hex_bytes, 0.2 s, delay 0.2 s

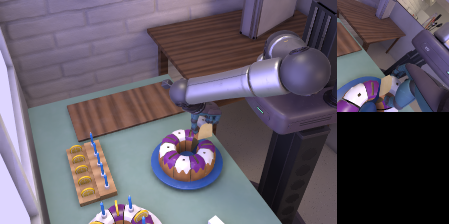R 113 809 870, 0 100 0, 75 0 66, 51, tips 15 13 124, 23 79 125, 6 79 126, -10 42 59, -21 40 53. Base. Camera 945, 0 65 76, 100 0 0

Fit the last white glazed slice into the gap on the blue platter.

7F97E0963800800800A03800800800800800800800800800800800800800800800800800800
